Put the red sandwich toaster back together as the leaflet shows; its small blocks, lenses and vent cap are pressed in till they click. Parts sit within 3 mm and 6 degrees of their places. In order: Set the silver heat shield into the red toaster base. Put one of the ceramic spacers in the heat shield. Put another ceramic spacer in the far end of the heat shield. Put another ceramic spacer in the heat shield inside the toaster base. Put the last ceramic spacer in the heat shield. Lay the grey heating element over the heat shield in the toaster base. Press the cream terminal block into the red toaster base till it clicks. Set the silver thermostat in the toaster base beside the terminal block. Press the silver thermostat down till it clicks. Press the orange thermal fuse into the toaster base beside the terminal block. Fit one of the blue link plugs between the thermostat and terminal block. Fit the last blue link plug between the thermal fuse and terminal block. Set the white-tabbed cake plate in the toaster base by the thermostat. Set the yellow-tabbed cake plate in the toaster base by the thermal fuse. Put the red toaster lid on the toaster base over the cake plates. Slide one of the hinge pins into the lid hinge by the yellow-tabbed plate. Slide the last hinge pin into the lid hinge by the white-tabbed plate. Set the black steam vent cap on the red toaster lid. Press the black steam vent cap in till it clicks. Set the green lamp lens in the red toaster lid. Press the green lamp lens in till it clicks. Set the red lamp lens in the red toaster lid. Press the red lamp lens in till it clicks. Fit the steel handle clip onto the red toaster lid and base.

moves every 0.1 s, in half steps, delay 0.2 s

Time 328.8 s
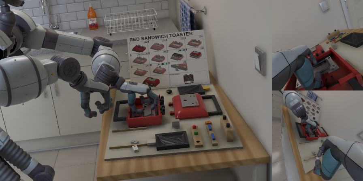C520 R450639571500600500576500564003t524541634i527575635m509554593e341578486 L492675651527596493404527500021t524470634i525414636m509444579e435626770

Lt500505500i499495500m500501506
Lt500504500m500500507
Lm500500507
R500496500t500498500i500503500 L498492502t500502500m500500507
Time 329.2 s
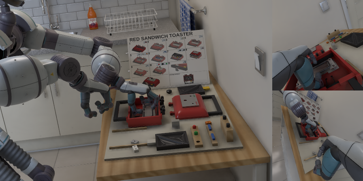C520 R450639571500600500576500564003t524541634i527575635m509554593e341578486 L492675651527596493404527500024t524472634i525411636m509445580e435626770

R504486500500496500500t500494500i499506500 L496472506500502500500m500501505
R510486501500490500500t500491500i499509500 L489454519502504502500t500502500e500468524
R522510504500480500500t500489500i499510500 L476454548504512504500m500500502e482454559
R532538506502470500500i499507500 L466464574504518506500e457450591
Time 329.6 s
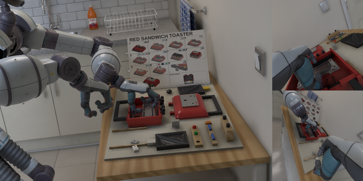C520 R451638571500600500576500565006t524539633i526578635m509554593e341578486 L492672652527596493404527500027t524474633i524409636m509445590e435625770

R539554509502464500500 L461468589503522508500m500500502e438448608
R542556507502464498500 L459468595505524508500e428442609
R542560507502462500500 L455468597505524508500e418438606
R542558505502462500500 L453468597505522510500e410436602
